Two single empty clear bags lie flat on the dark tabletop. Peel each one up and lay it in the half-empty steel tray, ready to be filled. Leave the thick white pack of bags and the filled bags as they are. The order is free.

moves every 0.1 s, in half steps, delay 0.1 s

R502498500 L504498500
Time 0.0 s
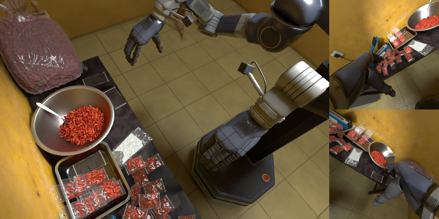C560 R495636378500600500416500446096t515488623i521606624m504606625r487607622l472604602e560637429 L547629294500600500584500554096t515512623i521394624m504394625r487393622l472396602e613629342

hold
R504498498i501500500r500489501l500498501
Ri502500500m501500500r500458494l502476507 L502500498
Rm502500500r502436467l506446496
Rm502500500r503448447l507438468
Ri501500500r502476456l504462454
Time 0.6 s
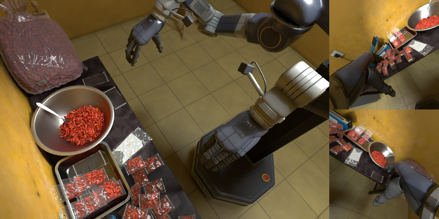C560 R496636378500600500416500446096t515488623i523606624m506606625r489543592l477551598e560637429 L547629294500600500584500554096t515512623i521394624m504394625r487393622l472396602e613629342

Rl502488462
Rl500500484
Rt500501500i500499500m500499500r500501495l501500494
R498498500498498502500t500509501i500488501m500491500 L510498498
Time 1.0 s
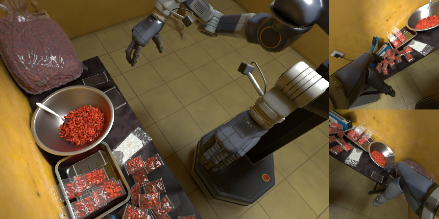C560 R496636378500600500416500446096t515488623i524605624m506606625r490540569l478538561e560637429 L547629294500600500584500554096t515512623i521394624m504394625r487393622l472396602e613629342

R492500502498496504500t500511501i500485501m500488500 L522498492
R484502504494492506500t500515501i500487500m500488500r500500499 L538498484
R474504506490486508500t500512500i500490500m500488500 L556500476
R462506508488480512500t500506500i500495500m500489500 L568500472
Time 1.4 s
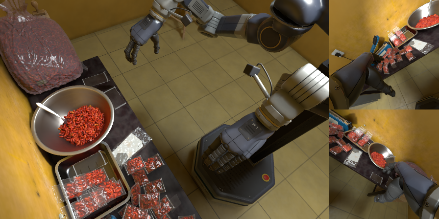C560 R492636378497600496419496442075t515502624i524590625m506594625r490540566l479539559e561639428 L553628291500600500584500554096t515512623i521394624m504394625r487393622l472396602e615631343

R454506508486478514500t500506500i500496500m500495500 L574500470
R452508510484476514500t500503500i500499500m501500500 L576500468e514490514
R450508512484476516500t500508500i500497500m500499500r500500499 L576498466e514474524
R450508512484476516500t500499500i500499500m500499500 L578498468e508476518
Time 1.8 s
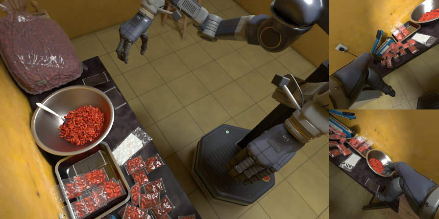C560 R480639380488598482434479428061t515509624i523585625m506587625r490540566l479539559e560641425 L571629284500600500584500554096t515512623i521394624m504394625r487393622l472396602e617630345

R450508510484476516500t500505500i500497500m500496500 L578500468e506470518
R452508510484478516500t500498500i500501500m500499500 L576500466e500462518
R454508510486478514500i500501500 L576500466e488464508
R462506508488482512500 L566498472e484466504
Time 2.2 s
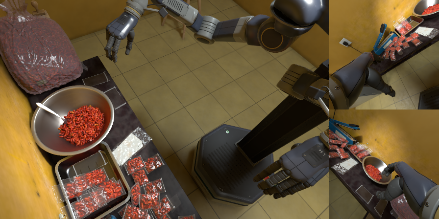C560 R468641382482593467450463422059t515510624i524584625m506584625r490540566l479539559e554640422 L588629276500600500584500554096t515512623i521394624m504394625r487393622l472396602e617622348

R474504504492488510500 L552500478e486466502
R484502504494492508500 L538500484e488474500
R490498504496494504500 L526498490
R496498500 L516498494
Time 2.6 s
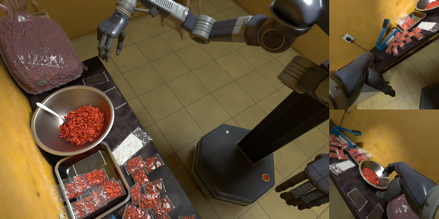C560 R463641383480590461458456420060t515509624i524584625m506585625r490540566l479539559e550638420 L596629273500600500584500554096t515512623i521394624m504394625r487393622l472396602e614616348

hold
hold
hold
hold
hold
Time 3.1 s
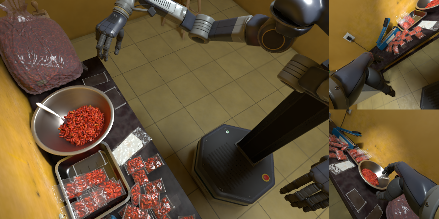C560 R463641383480590461459456420060t515509624i524584625m506585625r490540566l479539559e550638420 L597629272500600500584500554096t515512623i521394624m504394625r487393622l472396602e613616348

R506498500 L504498498
hold
R504496500
L504500500
hold
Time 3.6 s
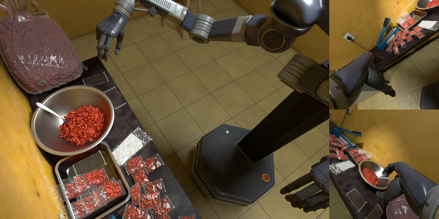C560 R463641383480590461459456420060t515509624i524584625m506585625r490540566l479539559e550638420 L597628272500600500584500554096t515512623i521394624m504394625r487393622l472396602e613616348

R502500500
R502508500e500508500 L504510498e502512500
R504524498e500522502 L502526498e502528500
R504538498e500536500 L502540500e502542500
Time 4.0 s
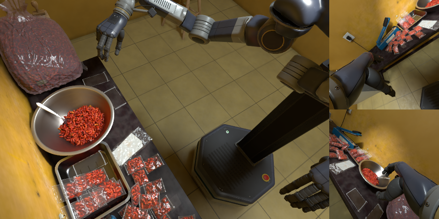C560 R463646383480590461459456420060t515509624i524584625m506585625r490540566l479539559e551640420 L597633272500600500584500554096t515512623i521394624m504394625r487393622l472396602e614619348

R502546500e500544498 L502548500e506552500
R502544500e500544498 L502546500e504548500
R502542500e500542498 L504544498e502546500
R504536500e498538500 L504538498e500540500
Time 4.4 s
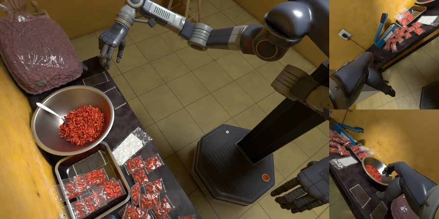C560 R463656383480590461459456420060t515509624i524584625m506585625r490540566l479539559e551650420 L597643272500600500584500554096t515512623i521394624m504394625r487393622l472396602e614629348

R504536498e498538500 L504536498e500538500
R502536498e498538500 L502538500e502540502
R502532500e496536500 L502534500e498536500
R502516500e496526502 L502518500e494520500
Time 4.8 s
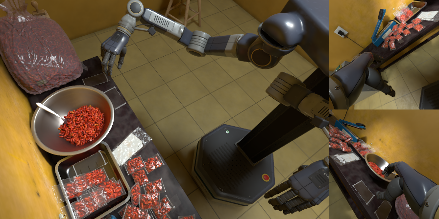C560 R463663383480590461459456420060t515509624i524584625m506585625r490540566l479539559e551659420 L597651272500600500584500554096t515512623i521394624m504394625r487393622l472396602e614638348

Re498508502
hold
hold
hold
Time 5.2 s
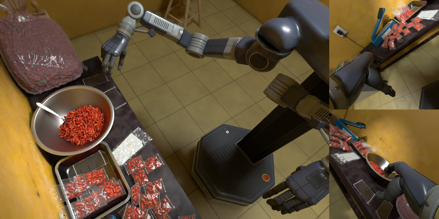C560 R463664383480590461459456420060t515509624i524584625m506585625r490540566l479539559e550660420 L597651272500600500584500554096t515512623i521394624m504394625r487393622l472396602e613638348

hold
R502520498
R502542498
R502564498
R502582498500498502500
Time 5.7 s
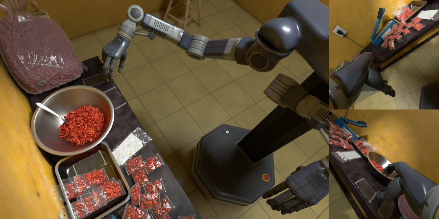C560 R463673383480590461458456420060t515509624i524584625m506585625r490540566l479539559e552664419 L597651272500600500584500554096t515512623i521394624m504394625r487393622l472396602e613638348

R502590498
R502588500
R502574500e510518490
R502556498e506510494
